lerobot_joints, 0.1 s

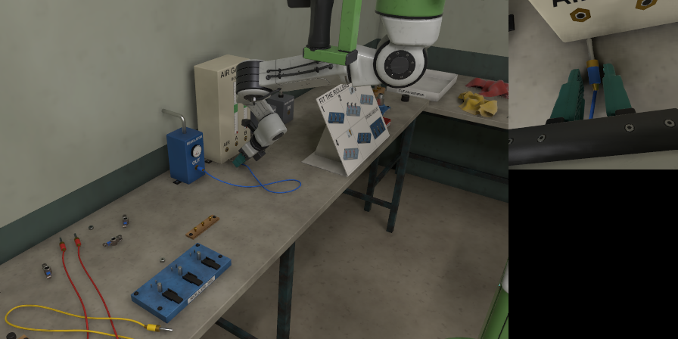R joints -17 78 125 81 -31 -51 77, 899 -146 19, 64 0 -77, 0 -100 0, 27. Torso joints 578. Base. Camera 44 1003 798, 49 -72 -49, -82 -57 0
{"j1.pos": -16.9, "j2.pos": 78.0, "j3.pos": 125.3, "j4.pos": 80.8, "j5.pos": -31.0, "j6.pos": -51.1, "j7.pos": 77.4, "grip.pos": 28, "t1.pos": 578.2, "forward.pos": 0.0, "left.pos": 0.0, "turn_left.pos": 0.0}

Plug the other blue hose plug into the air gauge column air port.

{"j1.pos": -16.5, "j2.pos": 77.9, "j3.pos": 125.1, "j4.pos": 79.2, "j5.pos": -31.7, "j6.pos": -50.2, "j7.pos": 78.2, "grip.pos": 28, "t1.pos": 578.2, "forward.pos": -0.2, "left.pos": 0.0, "turn_left.pos": 0.0}
